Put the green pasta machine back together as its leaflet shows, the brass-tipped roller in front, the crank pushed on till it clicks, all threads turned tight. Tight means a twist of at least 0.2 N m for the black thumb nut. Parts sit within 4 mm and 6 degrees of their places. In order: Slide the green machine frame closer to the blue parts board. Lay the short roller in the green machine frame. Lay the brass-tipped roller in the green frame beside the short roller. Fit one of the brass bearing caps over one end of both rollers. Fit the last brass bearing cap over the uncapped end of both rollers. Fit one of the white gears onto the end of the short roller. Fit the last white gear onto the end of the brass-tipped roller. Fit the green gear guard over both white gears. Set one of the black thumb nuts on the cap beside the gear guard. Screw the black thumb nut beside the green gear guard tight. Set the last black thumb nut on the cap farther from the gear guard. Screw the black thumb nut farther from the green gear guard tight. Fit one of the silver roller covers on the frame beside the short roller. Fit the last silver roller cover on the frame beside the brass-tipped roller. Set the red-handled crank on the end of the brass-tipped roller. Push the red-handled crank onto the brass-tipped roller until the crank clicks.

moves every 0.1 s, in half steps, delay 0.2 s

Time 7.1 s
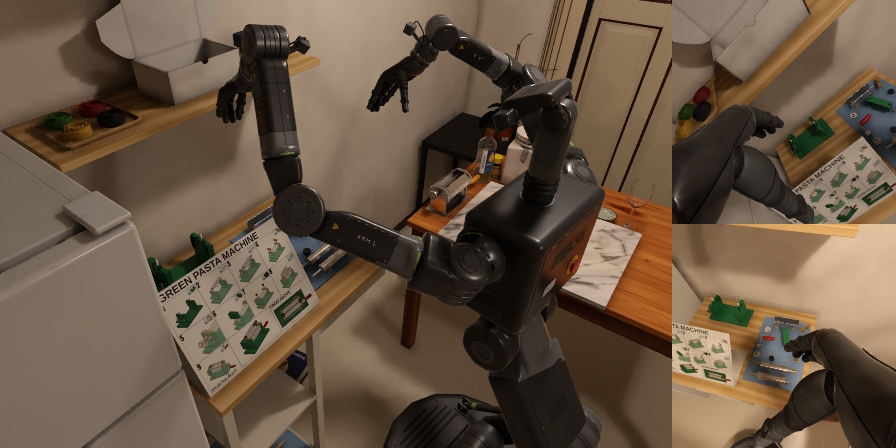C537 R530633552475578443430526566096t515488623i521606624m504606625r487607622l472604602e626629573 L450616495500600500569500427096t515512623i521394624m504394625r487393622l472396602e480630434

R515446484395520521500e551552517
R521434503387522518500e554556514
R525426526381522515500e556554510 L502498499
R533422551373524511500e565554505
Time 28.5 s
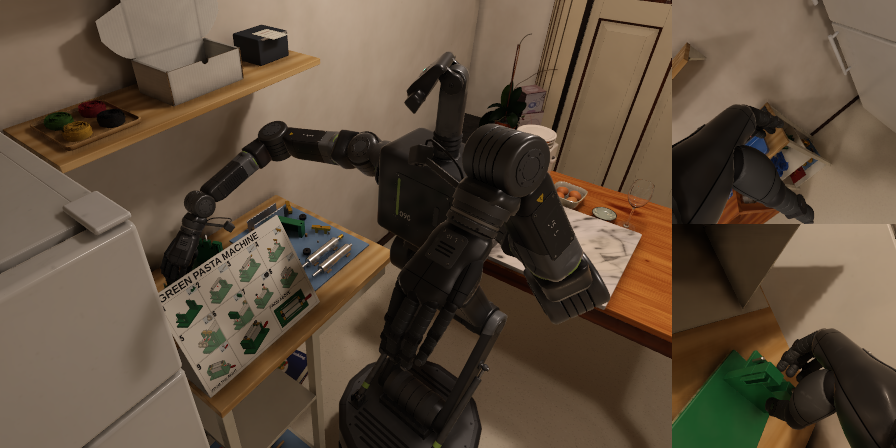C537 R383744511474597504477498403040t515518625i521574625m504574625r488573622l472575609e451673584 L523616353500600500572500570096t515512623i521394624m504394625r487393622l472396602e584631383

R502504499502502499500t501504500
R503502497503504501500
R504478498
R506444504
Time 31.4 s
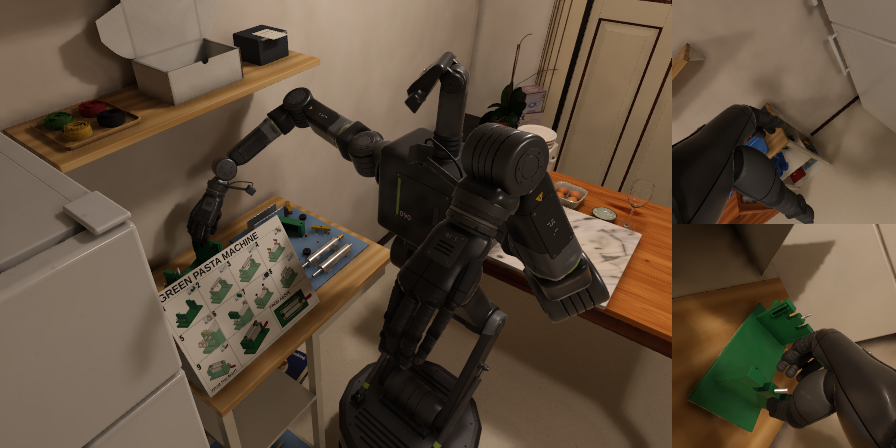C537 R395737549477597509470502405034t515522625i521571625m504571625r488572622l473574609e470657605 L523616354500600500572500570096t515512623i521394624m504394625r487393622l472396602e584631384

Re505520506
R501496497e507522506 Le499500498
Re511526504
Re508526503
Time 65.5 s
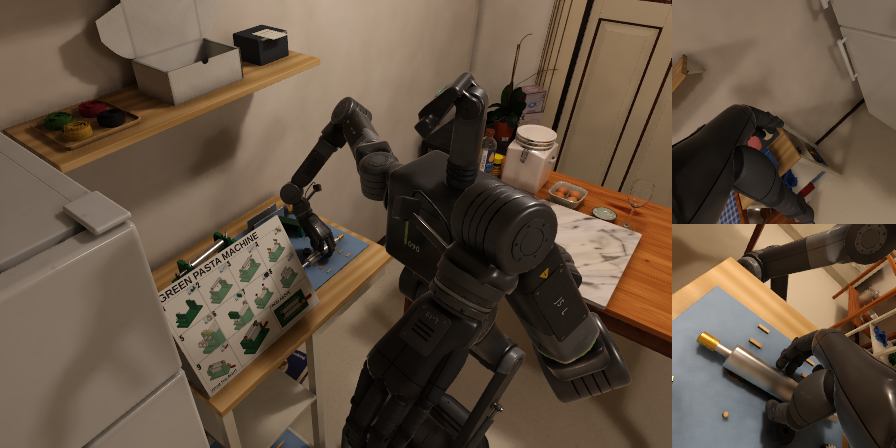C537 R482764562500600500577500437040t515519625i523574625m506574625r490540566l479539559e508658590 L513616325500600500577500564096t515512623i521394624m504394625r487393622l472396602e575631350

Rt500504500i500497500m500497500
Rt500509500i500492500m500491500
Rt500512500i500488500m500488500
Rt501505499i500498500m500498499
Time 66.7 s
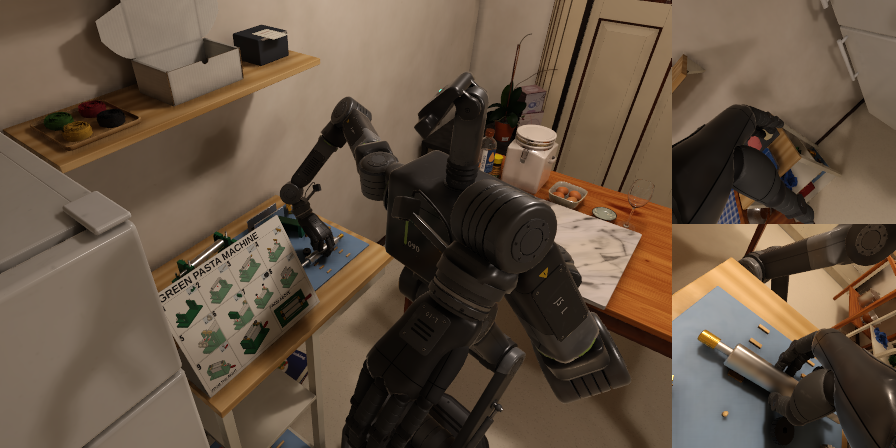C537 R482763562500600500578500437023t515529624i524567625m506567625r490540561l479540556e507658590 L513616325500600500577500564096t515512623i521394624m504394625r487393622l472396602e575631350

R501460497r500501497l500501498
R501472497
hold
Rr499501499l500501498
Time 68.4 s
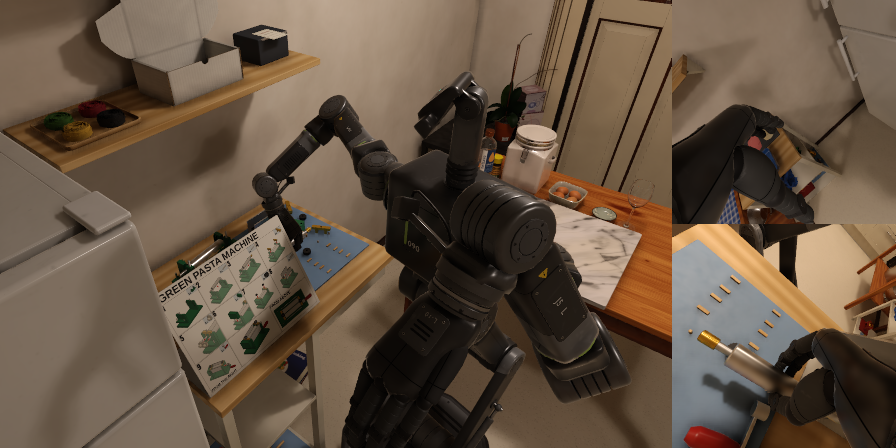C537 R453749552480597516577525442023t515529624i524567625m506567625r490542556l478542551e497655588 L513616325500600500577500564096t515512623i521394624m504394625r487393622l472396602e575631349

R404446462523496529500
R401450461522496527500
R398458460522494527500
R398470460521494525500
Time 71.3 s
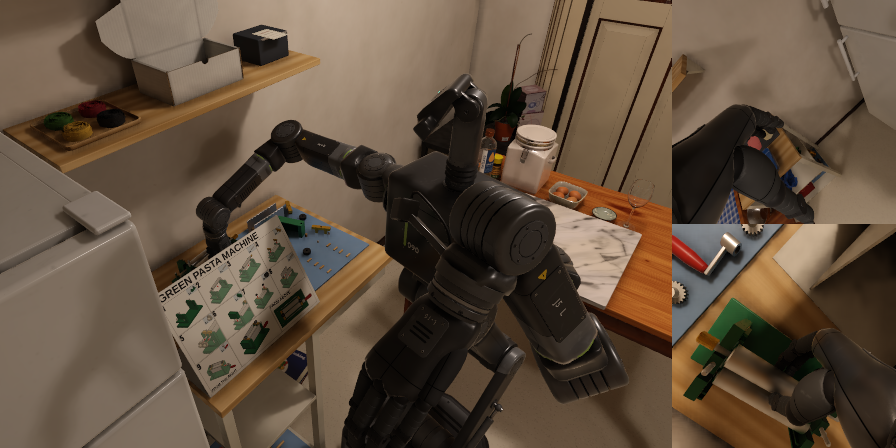C537 R400745534441568543559573467023t515529624i524567625m507567625r490543556l478542551e464665566 L513616325500600500577500564096t515512623i521394624m504394625r487393622l472396602e575631350

R504506500
R504506500
hold
R503502501
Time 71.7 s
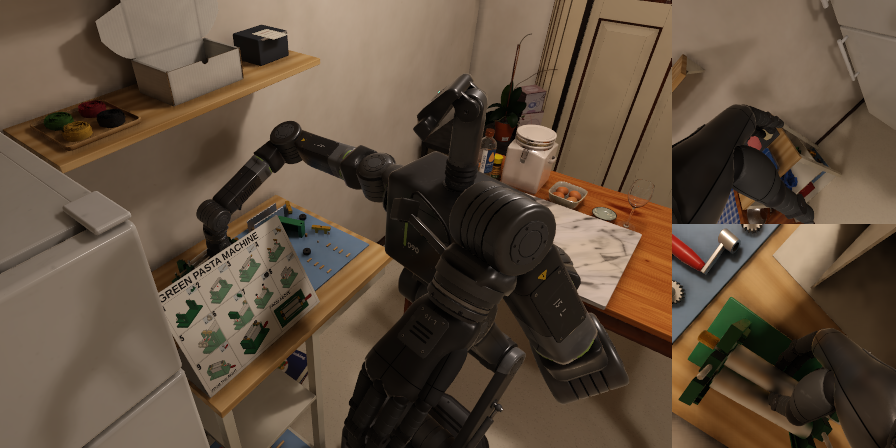C537 R400747534440568543559573466023t516529624i524567625m507567625r490543556l478542551e463665566 L513616325500600500577500564096t515512623i521394624m504394625r487393622l472396602e575631350

hold
R502496499500500500500
hold
hold
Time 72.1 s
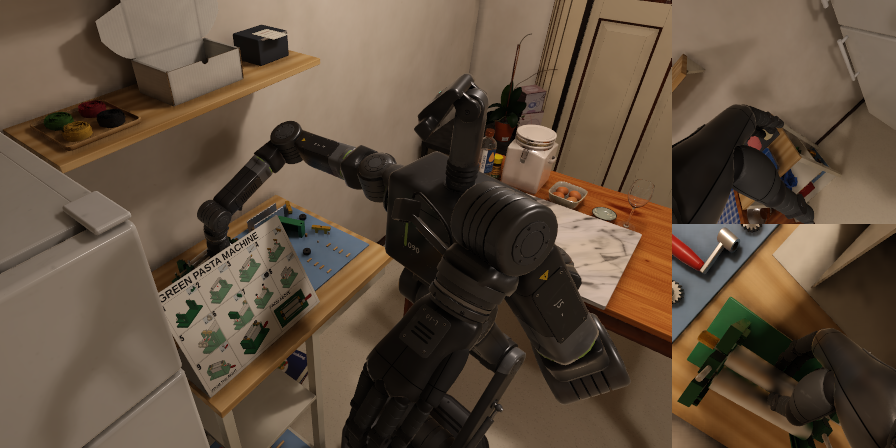C537 R400747534440568543559574466023t516528624i524567625m507566625r490543556l478542551e463665566 L513616324500600500577500564096t515512623i521394624m504394625r487393622l472396602e575631350

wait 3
R503498501t502529489i497484495m499487495
Rt500512497i499494499m500495499
Rt500499500i500501500m500501500
Rt500499500i501501500m500501500
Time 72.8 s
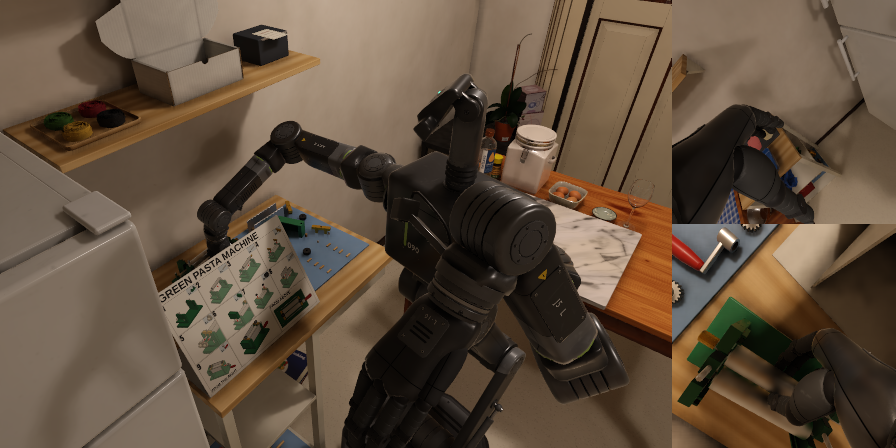C537 R400747534440568543559574466023t516528624i524567625m507567625r490543556l478542551e463665566 L513616325500600500577500564096t515512623i521394624m504394625r487393622l472396602e575631350

Rt500499500i500502500m500502500
Rt500499500i500502500m500502500
Rt500495500i500505500m500505500r500499501l500500501
Rt500493500r500498503l500499504
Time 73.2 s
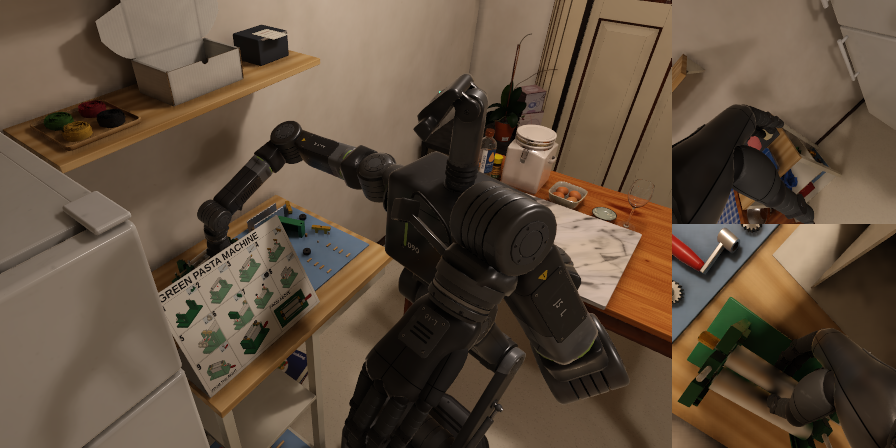C537 R400747534440568543559574466028t515526624i524569625m507569625r490543556l478542551e463665566 L513616325500600500577500564096t515512623i521394624m504394625r487393622l472396602e575631350

Rt500495500i500502500m500502500r500497504l501497504
Rt500498500r500499506l501498505
R504496498l500500503
R509484495t500501500r500500502l500500503
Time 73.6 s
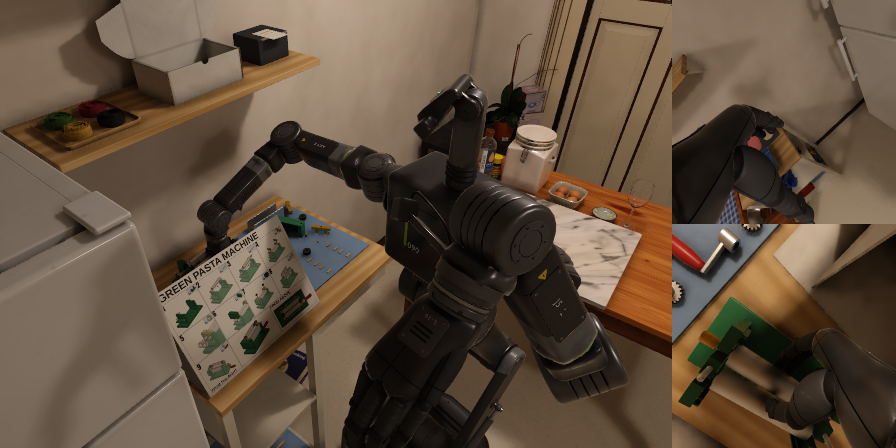C537 R400748534440568543559573466038t515520624i524574625m507573625r490541559l478540554e463665566 L513616325500600500577500564096t515512623i521394624m504394625r487393622l472396602e575631350

R514466492r500500502
R521444497r500500502l500500502
R530430509r500500502
R544428526r500500502
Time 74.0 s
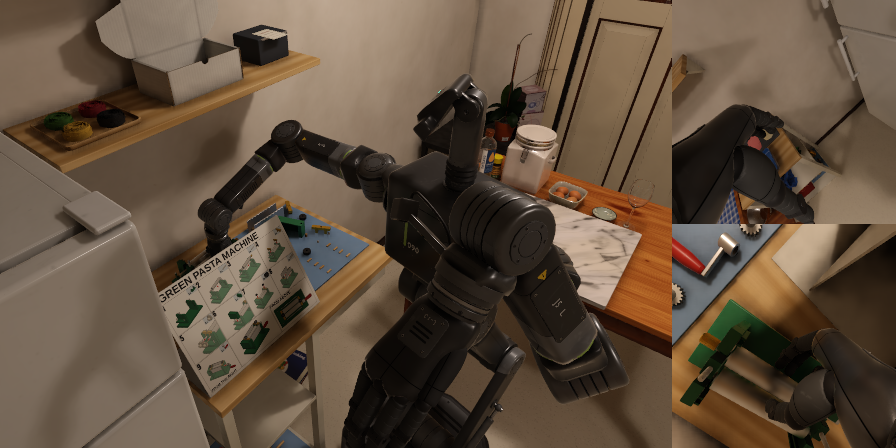C537 R401745533440568543559573466038t515520624i524573625m507573625r490540563l478539558e464664567 L513616325500600500577500564096t515512623i521394624m504394625r487393622l472396602e575631350

R558438539l501500501
R560456542
R554472539
R533486523
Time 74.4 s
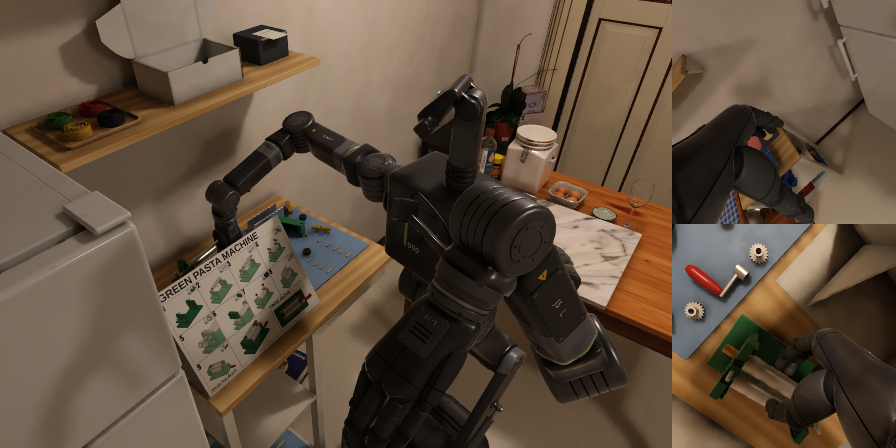C537 R409732537440568543559574466037t515521624i524573625m507573625r490540566l478539559e473660575 L513616325500600500577500564096t515512623i521394624m504394625r487393622l472396602e575631350

R514494508
R502498499
hold
hold
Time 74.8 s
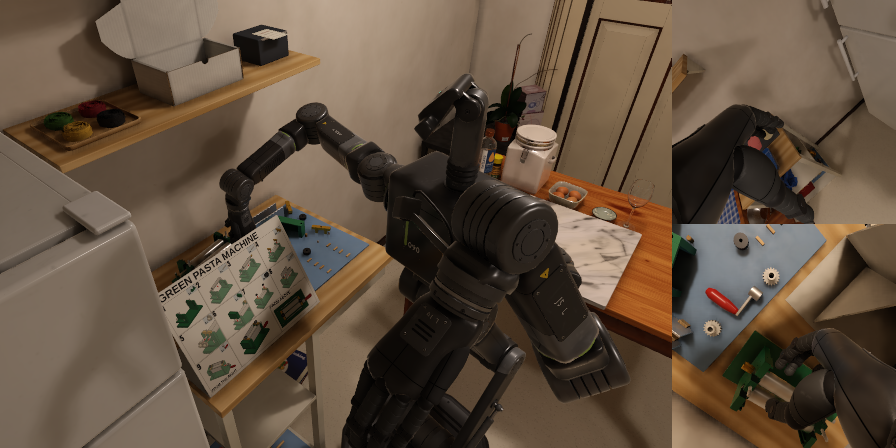C537 R417729543440568543559574466037t515521624i524573625m507573625r490541566l479539560e480657580 L513616325500600500577500564096t515512623i521394624m504394625r487393622l472396602e575631350

hold
hold
R504498500
hold
hold
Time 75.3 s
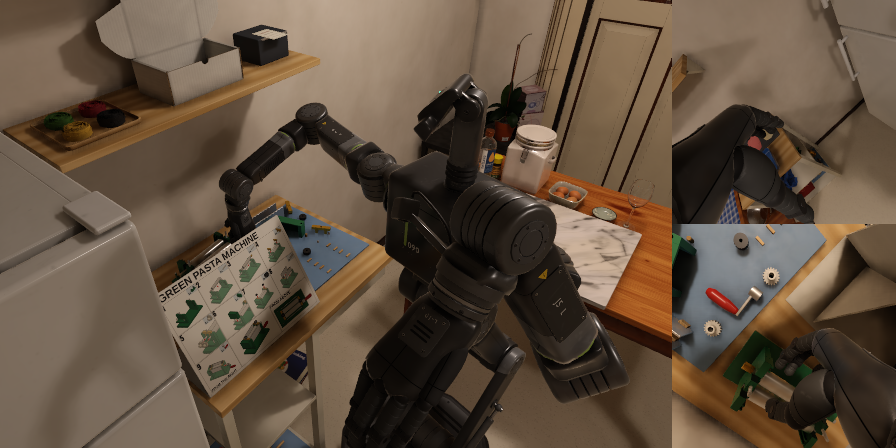C537 R416729543440568543559573466037t515521624i524573625m507573625r490541566l479539560e480657580 L513616325500600500577500564096t515512623i521394624m504394625r487393622l472396602e575631350

R502496499
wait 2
Rt500499500i500501500
Rt499493501i498508502m499491495
Rt500482502i496520502m498476479
Rt500473500i495524500m499474464
Rt500475497i494522496m501483460
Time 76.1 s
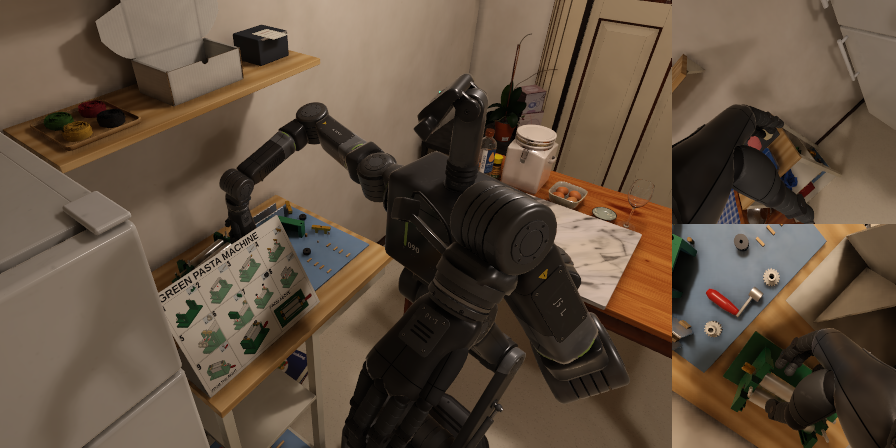C537 R417729543440568543559573466039t515519625i524576626m507571624r490541566l479539560e480657580 L513616325500600500577500564096t515512623i521394624m504394625r487393622l472396602e575631350

Ri495513496m501494475
Rt500493498m500500488
Rm500500494
hold
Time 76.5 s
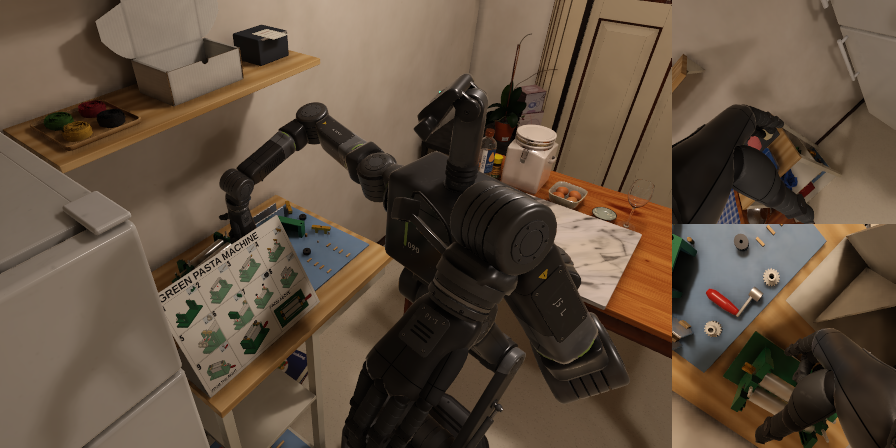C537 R417729543440568543559573466068t515490624i517602625m506544580r490541566l479539560e480657580 L513616325500600500577500564096t515512623i521394624m504394625r487393622l472396602e575631350

hold
R515498510498498496500t500508502i499497501
R530498522496496493500t500510502i499495501
R550496536496494489500t500508501i500495501e549490526
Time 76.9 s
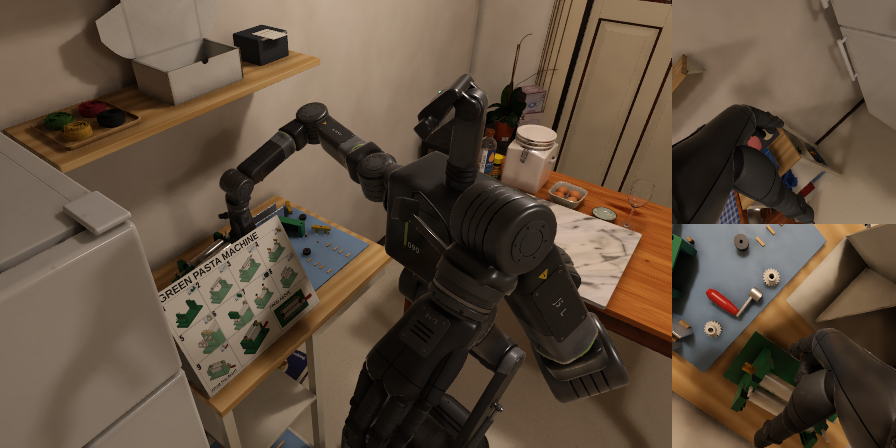C537 R417729543440568543559573466071t515488623i515603625m506544574r490541566l479539560e480657580 L513616325500600500577500564096t515512623i521394624m504394625r487393622l472396602e575631350

R562498546494494485500t500504500i500496500e562488530
R575504557491492480500t500502501i500497501e575484532
R581512565488488475500t500512501i500488501m500500498r500500498l500500498e577480528
R582522566486486471500t500501500i500499500m500499500r500499500l500499500e569482521
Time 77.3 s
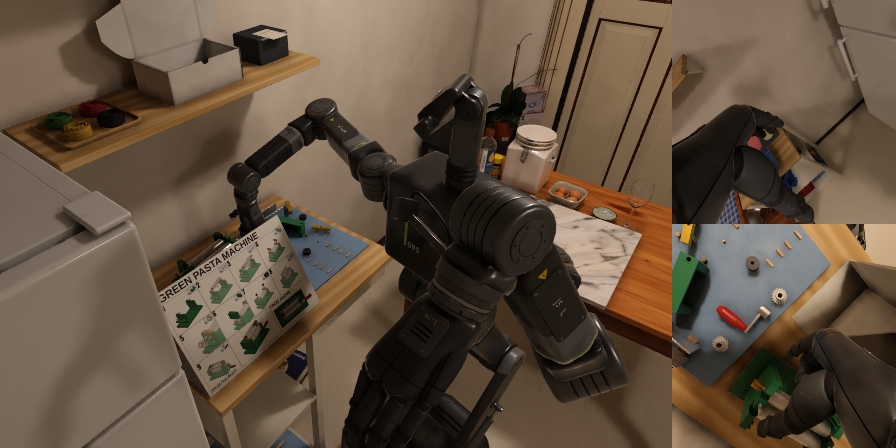C537 R425729550444573539565568466058t515498625i515597626m506544574r490541566l479539560e489655584 L513616325500600500577500564096t515512623i521394624m504394625r487393622l472396602e575631350

R579534564485488469500t500509500i500492500m500499499r500500499l500500499
R577542560486488467500t500493499i500506499m500500501r500500501l500500501
R574544560486486467500i500505499
R575544561485484465500t500493499e521498505
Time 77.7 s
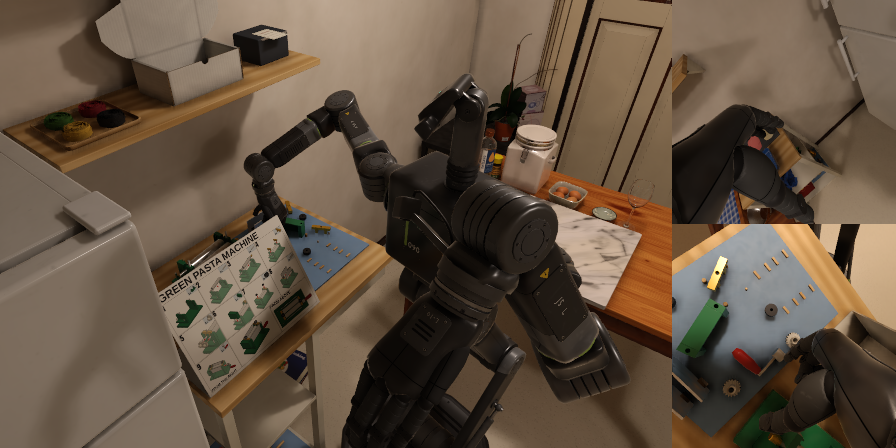C537 R442734562456585527579552467049t515503625i515591627m506543573r490540565l479539559e502652589 L513616325500600500577500564096t515512623i521394624m504394625r487393622l472396602e575631350

R578542562484486468500e518502504
R579538564484486468500e515500503
R579532564485486469500e508502502
R577520560487488473500
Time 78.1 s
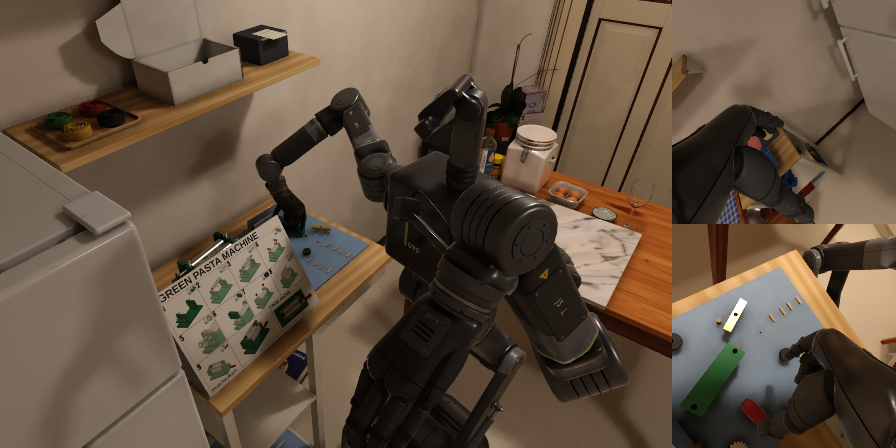C537 R457743574475596514591529471057t515498625i515596626m506544574r490540566l479539560e507651590 L513616325500600500577500564096t515512623i521394624m504394625r487393622l472396602e575631350

R571512554489490476500
R562512546493492479500
R547516536493492483500
R534520525497494490500
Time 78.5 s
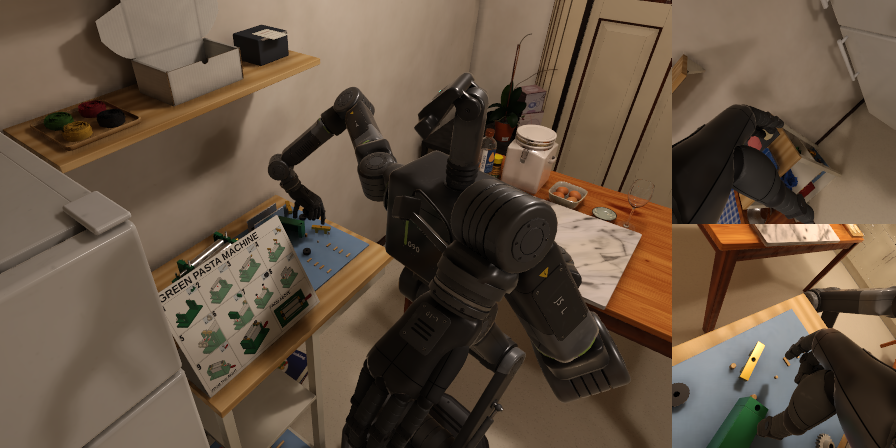C537 R473749587492600504597508477057t515498625i515596626m506544574r490540566l479539560e510650590 L513616325500600500577500564096t515512623i521394624m504394625r487393622l472396602e575631350

R522520515499498494500
R510512506
R503502501500500500500
hold
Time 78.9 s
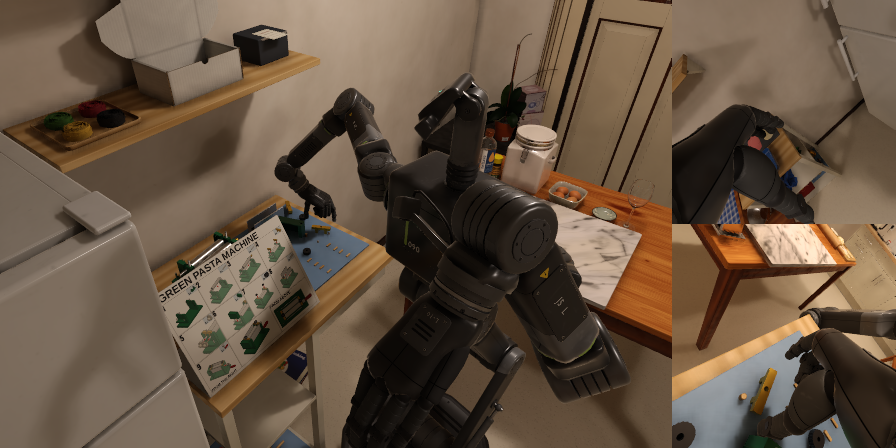C537 R481753593500600500598500481057t515498625i515596626m506544574r490540566l479539560e509651590 L513616325500600500577500564096t515512623i521394624m504394625r487393622l472396602e575631350

hold
hold
hold
R498498496
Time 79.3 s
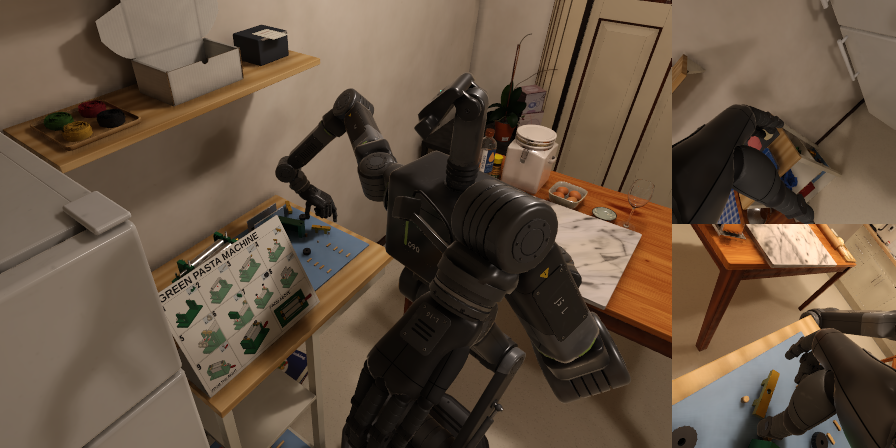C537 R482753593500600500598500481057t515498625i515596626m506544574r490540566l479539560e509651590 L513616325500600500577500564096t515512623i521394624m504394625r487393622l472396602e575631350

R497498495
hold
hold
hold
R499512494
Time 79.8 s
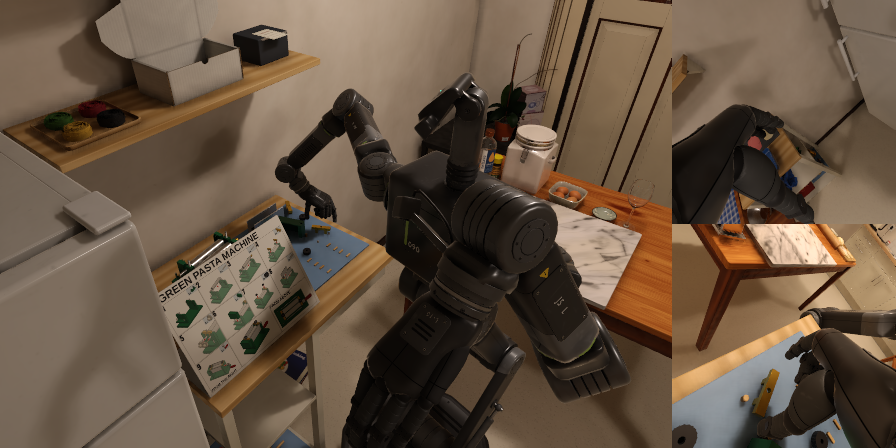C537 R481753593500600500598500481057t515498625i515596626m506544574r490540566l479539560e509651590 L513616325500600500577500564096t515512623i521394624m504394625r487393622l472396602e575631350

R498526492
R498534492
R500534496
R501528497
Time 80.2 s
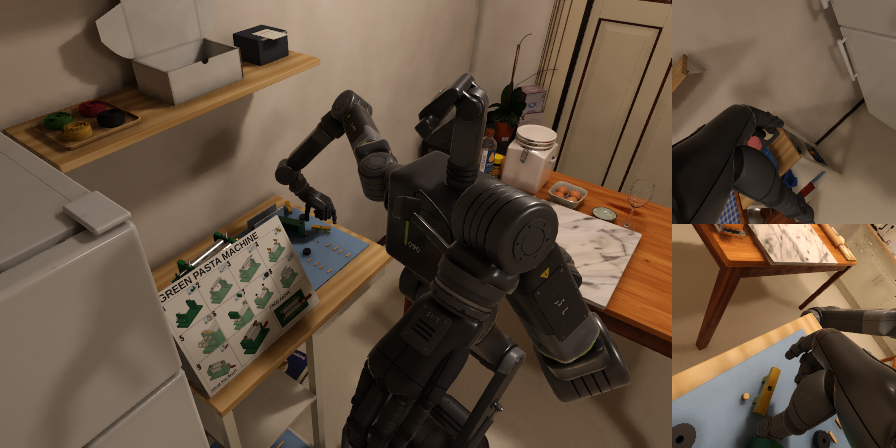C537 R481756592500600500598500481057t515498625i515596626m506544574r490540566l479539560e507653590 L513616325500600500577500564096t515512623i521394624m504394625r487393622l472396602e575631350

R502518499
R501508497
hold
hold
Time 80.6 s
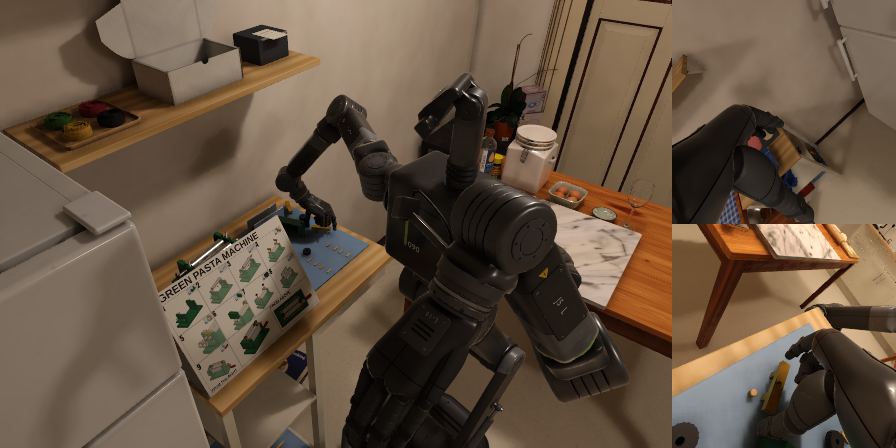C537 R481762592501600500598499481057t515498625i515596626m506544574r490540566l479539560e503656589 L513616325500600500577500564096t515512623i521394624m504394625r487393622l472396602e575631350

Rt500502500i500498500
Rt500508500i500492500
Rt500511500i500489500
Rt500511500i500489500
Rt500502500i500498500
